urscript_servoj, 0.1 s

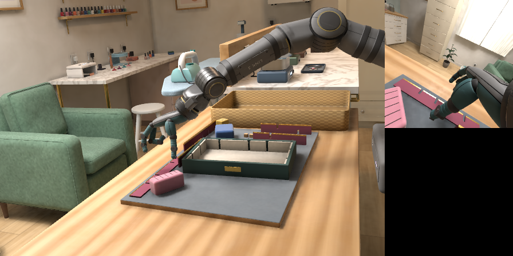R joints 5 60 39 65 120 -21 -117, 684 224 75, 11 39 -92, 99 -7 9, 49, tips 13 -5 104, 13 76 101, 5 37 62. Torso joints 523. Base. Camera 253 1054 409, 36 -89 -29, -93 -35 -8
servoj([0.0880, 1.0473, 0.6767, 1.1355, 2.0882, -0.3727, -2.0422])
rq_move(100)
set_thumb([0.013, -0.005, 0.104])
set_index([0.013, 0.076, 0.101])
set_middle([0.005, 0.037, 0.062])
set_torso([0.523])
set_base([0.000, 0.000, 0.0000])

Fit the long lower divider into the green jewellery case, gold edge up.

servoj([0.0509, 1.0640, 0.6657, 1.0886, 2.0798, -0.4446, -2.0617])
rq_move(147)
set_thumb([0.013, 0.007, 0.093])
set_index([0.013, 0.069, 0.091])
